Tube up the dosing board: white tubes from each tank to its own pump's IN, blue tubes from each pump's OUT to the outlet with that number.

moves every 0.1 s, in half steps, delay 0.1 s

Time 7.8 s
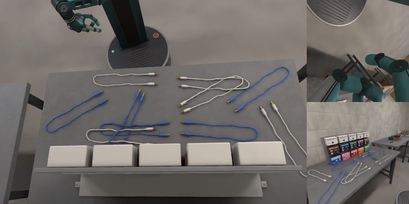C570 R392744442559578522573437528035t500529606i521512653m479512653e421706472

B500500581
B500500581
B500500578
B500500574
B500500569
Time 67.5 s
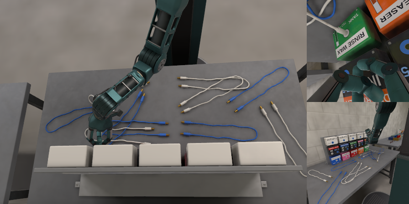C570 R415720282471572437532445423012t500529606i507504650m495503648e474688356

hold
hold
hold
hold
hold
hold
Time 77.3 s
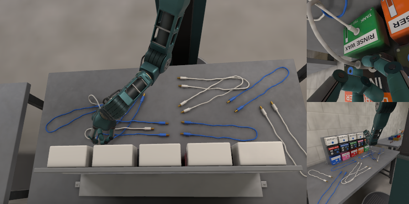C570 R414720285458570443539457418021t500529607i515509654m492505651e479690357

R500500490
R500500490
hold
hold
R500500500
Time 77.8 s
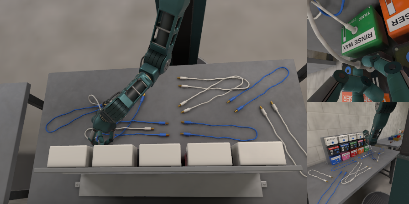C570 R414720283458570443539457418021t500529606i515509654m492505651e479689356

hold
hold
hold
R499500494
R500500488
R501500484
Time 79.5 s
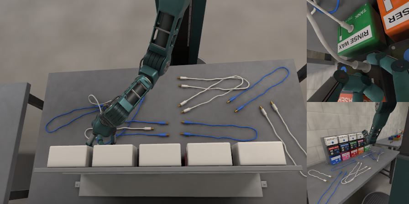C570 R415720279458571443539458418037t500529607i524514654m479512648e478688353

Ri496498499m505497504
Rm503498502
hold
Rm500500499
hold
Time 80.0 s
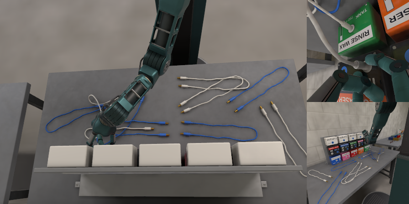C570 R414720280458570443539457418034t500529606i521512653m480511653e478688354

hold
R500502512
R500504522
R502508530
R501506528
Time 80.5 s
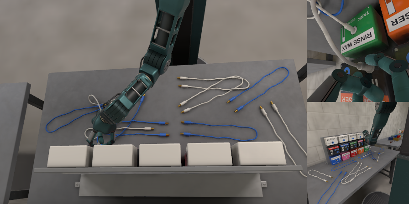C570 R414721284458570443539457418034t500529606i521512653m480511652e479690356

R501504518
hold
hold
hold
Ri483490496m517490496
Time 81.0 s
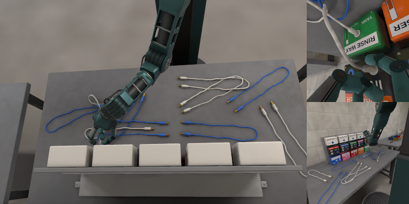C570 R414721286458570443539457418034t500529607i520512653m480511652e480691358

Ri476486486m523486486
Ri477486485m523487485
Ri482490485m518490485
Ri482490485
Ri482490486
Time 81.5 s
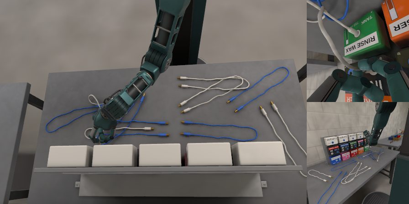C570 R414721286458570443539457418016t500530607i508505648m492505647e480691358

hold
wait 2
R500500490
R499500482
R500500478
R501498475m521488483
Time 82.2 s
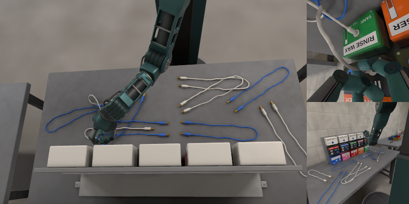C570 R414722284458571444539458418015t500529606i508505647m492504647e479690357

R502498467m521488482
R503498461
R505498460i479488482
Ri479488482
Ri479488482
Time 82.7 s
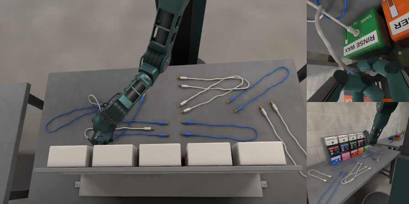C570 R414722284457571445537458417014t500529607i508504645m493504644e478688355

hold
R506496466
R505496475
R505496485
R507496493
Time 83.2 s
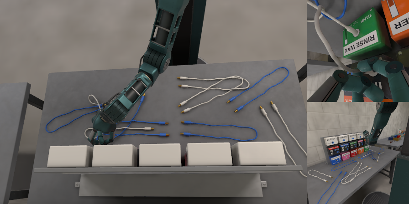C570 R414722284457571444538458418014t500529606i508504644m493504644e479689356

R506496501
R505494505
R503494506
R503496506
hold
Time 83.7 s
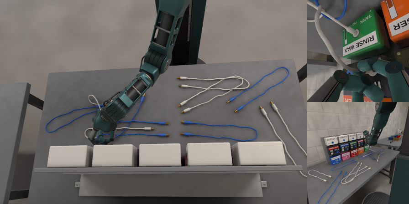C570 R414722284458571443539457418015t500529607i508505645m492504645e479691357

R503496504
hold
Rm521488483
R501496506
R501496508
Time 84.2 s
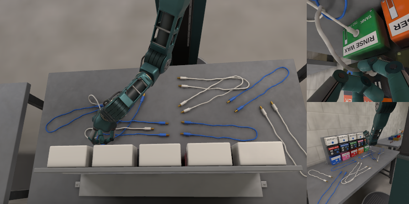C570 R414722284458570443539457418015t500529606i508505645m492504645e479690357

hold
hold
Ri497498502m501499504
Ri513507507m487507508
R503496506
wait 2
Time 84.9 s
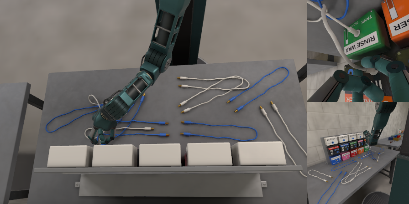C570 R414721286458570443539457418028t500529606i516509651m484509652e479691358

hold
hold
hold
hold
R508486513
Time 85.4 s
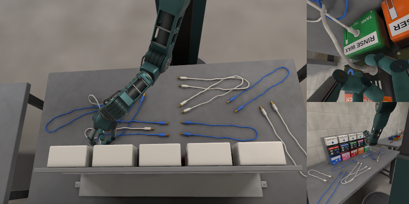C570 R414721285458570443539457418034t500529606i520512652m480512653e479691358

R519474525500498500500
R536468542505488495500
R549470554510472490500
R556480559515456485500
R560494558521442480500
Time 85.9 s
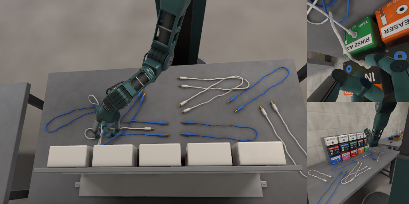C570 R423715294468575441548459422034t500529606i520512652m480512653e482695364

R559508552523434479500
R558516546523430479500
R554522541521430482500
R551524535521430480500
R551528531519430480500
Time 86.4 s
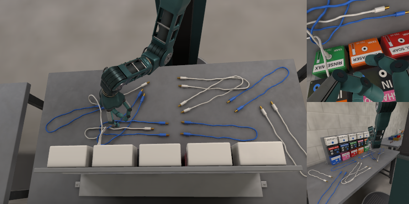C570 R439718307515587452579460453034t500529606i520512652m480512653e480697369

R548532528518430478500
R547538522519434472500
R545542514520440468500
R542544504518450468500
R535544491517464472500
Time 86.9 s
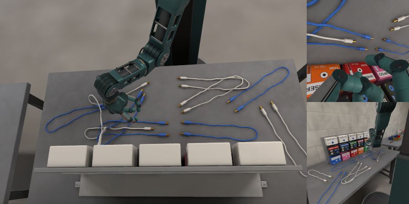C570 R453728314555583488583444494034t500529606i520512652m480512653e476693365

R521544470511480484500
R508548454
R500550455
R498550466498504502500
R498544480
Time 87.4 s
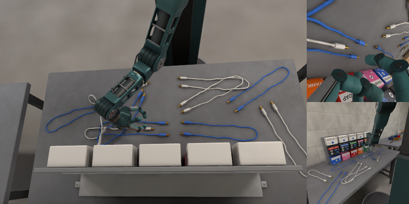C570 R456739306564577501577436500034t500529606i520512652m480512653e473688358

R500534490
R499518496
R500506500500500502500
hold
hold
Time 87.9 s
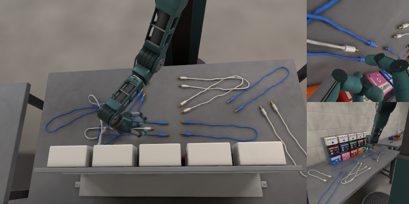C570 R456746303563577500577437499034t500529606i520512652m480512653e473687356

R500516502
R501530506500502502500
R500538508501504504500
R499536506499504504500
R501532504
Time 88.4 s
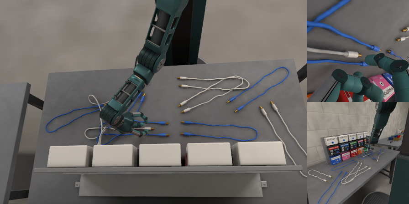C570 R456752305562579499579438498034t500529606i520512652m480512653e474688357

R502528502
R500526500
R500524498
R499518496
R501510494
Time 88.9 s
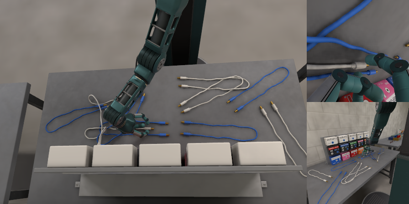C570 R456759305561579499579439498034t500529607i520512652m480512653e473687356

hold
R500500498
hold
hold
Ri491495500m509495500
Ri482490495m518489494
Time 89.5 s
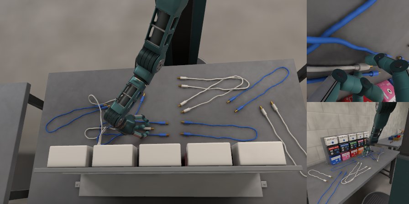C570 R456760304561579499579439498034t500529607i520512652m480512653e473687356

Ri481489494m519489493
Ri481489490m521488488
Ri478488486m522487485
hold
hold
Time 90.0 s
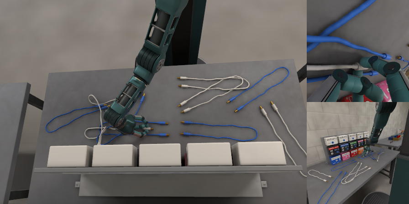C570 R456759304561579499579439498021t500529607i512507652m488507652e473687356

hold
hold
R500486500
R500468500
R500444500
R500430500
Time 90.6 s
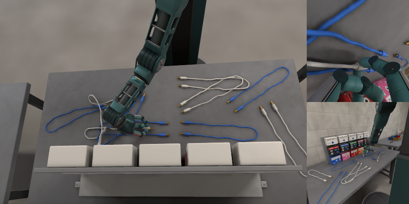C570 R456753304561579498579439498021t500529606i512507652m488507652e474688357

R500432500
R502448500
R502470500
hold
hold
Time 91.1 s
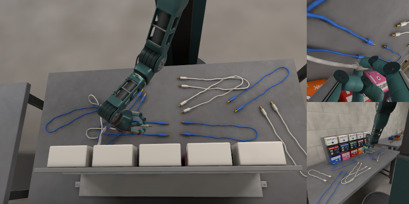C570 R456742304561579498579439498021t500529607i512507652m488507652e474689358

hold
R498492502500510502500
R498484502499520506500
R497474507498532511500
R498468509496540511500
R496466509492550512500
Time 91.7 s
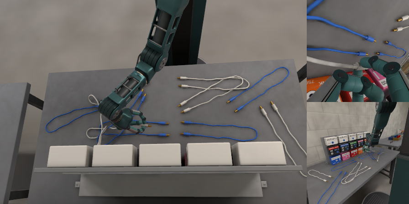C570 R456739304557581490581442488021t500529606i512507652m488507652e476691360

R495468507490558514500
R493472507488564514500
R491476506486564513500
R488484502483566509500
R485494497483566507500
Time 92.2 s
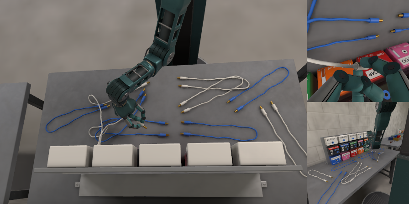C570 R453731305533585458572448453021t500529606i511507652m488507652e483698370

R480508492487568507500
R475520484491568504500
R473538477492564501500
R472550469496560501500
R477554462498550502500
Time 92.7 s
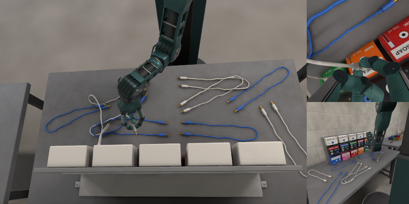C570 R446736301495579439534444424021t500529606i511507652m488507652e489701374

R482550457498538502500
R492542457500524502500
R499530460500512500500
R505520462
R507514470
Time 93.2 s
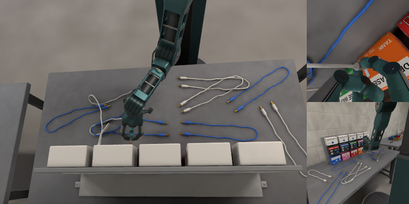C570 R443747291479579442514444418021t500529606i511507652m488507652e488698367

R507506482
hold
hold
hold
R498502500494498501500
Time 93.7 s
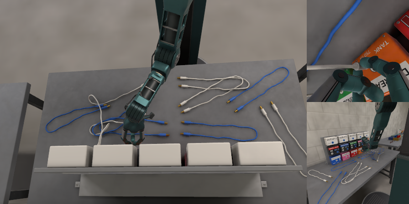C570 R444748287479579442514444418021t500529606i511507652m488507652e488697365

R498502498488496502500
R499502496490496502500
R500498492
R500500490
R500500490
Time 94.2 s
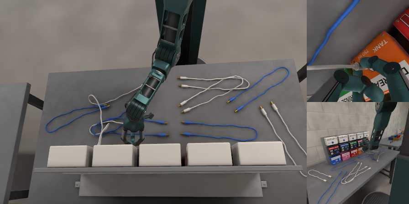C570 R444748286480575437517440422021t500529606i511507652m488507652e488698367

R500500492
R500500492
R500498490
R500498490
hold
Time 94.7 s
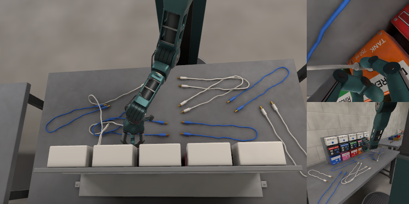C570 R444748283480575437517440422021t500529606i511507652m488507652e488697365

hold
hold
hold
R499500494
R499500486
R499500482
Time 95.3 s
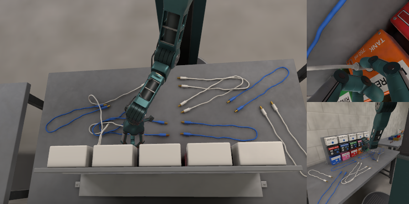C570 R444748283480575437517440422021t500529606i511507652m488507652e488697364

R499500484
R500500490
hold
hold
hold
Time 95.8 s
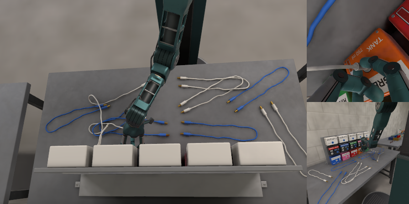C570 R444748281480576438517440422021t500529606i511507652m488507652e487695362

Ri497498497m503498497
R500500492i512507499m488507499
Ri512507498m488507498
Ri512507498m488507498
R498500502i505503501m496503501
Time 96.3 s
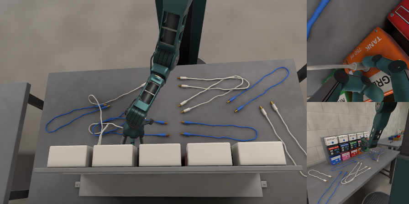C570 R444748279480575437517440422035t500529606i521512650m479512650e487695361

Ri499500502m501499502
Ri497498503m503498503
R500500500
Rm502499501
hold
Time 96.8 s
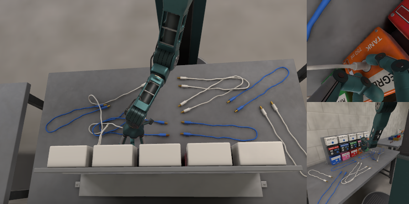C570 R443748280480575437517440422036t500529606i521512653m478512653e487695361

hold
R500502512
R499504525
R498506531
R499504529
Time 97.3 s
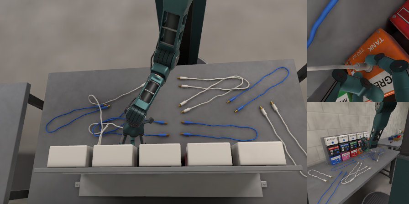C570 R443749283480575437517440422035t500529606i521512653m479512653e488697365

R499502518
hold
hold
hold
Ri484491497m516490497
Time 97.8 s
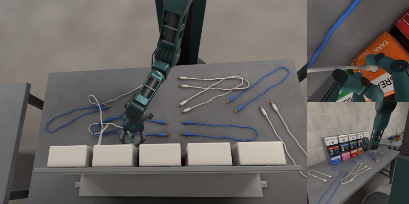C570 R443749286480575437517440422035t500529606i521512653m479512653e488698367

Ri476486486m524486486
Ri477486485m523486485
Ri482489485m518490485
Ri482489486m518490486
hold
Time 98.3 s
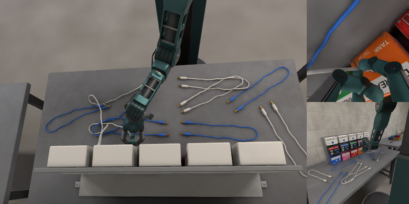C570 R443749286480575437517440422016t500529607i509505648m492505648e488698367

Rm518490486
hold
hold
R500500490
R501500482
R501500475
